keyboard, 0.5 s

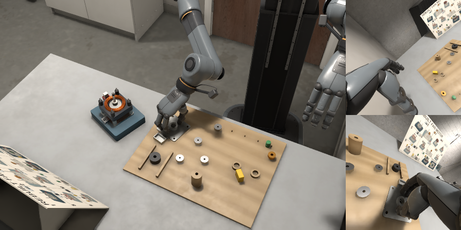R -33 1008 793, -2 100 -1, -84 -2 -54, 33, tips 16 21 123, 26 70 124, 6 72 124, -13 40 67. L 333 721 626, 0 100 0, 56 0 83, 96, tips 17 13 122, 29 -106 123, 6 -107 125, -18 -107 121. Base. Camera 1038, -3 77 64, 100 3 0

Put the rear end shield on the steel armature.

R> w1 x24 thumb 0 4 0 index 0 -5 0 middle 0 -6 0
